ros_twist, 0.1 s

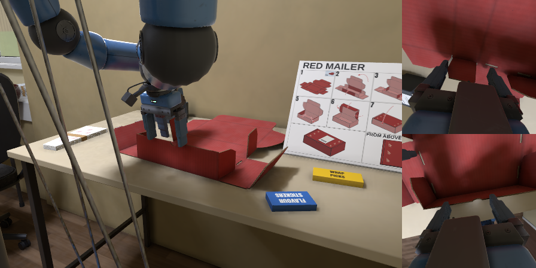R 389 28 85, 15 -2 -99, -11 -99 0, 93. L 580 124 54, 23 -2 -97, -97 11 -23, 94. Base. Camera -215 -384 325, 85 44 -30, 46 -89 0

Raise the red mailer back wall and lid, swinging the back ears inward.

right_twist: {linear: {x: 0.000, y: 0.000, z: 0.000}, angular: {x: 0.00, y: 0.00, z: 0.00}}
right_gripper: {position: 0.094}
left_twist: {linear: {x: -0.066, y: 0.009, z: 0.073}, angular: {x: 0.00, y: 0.23, z: 0.00}}
left_gripper: {position: 0.094}
cmd_vel: {linear: {x: 0.003, y: -0.001}, angular: {z: 0.00}}
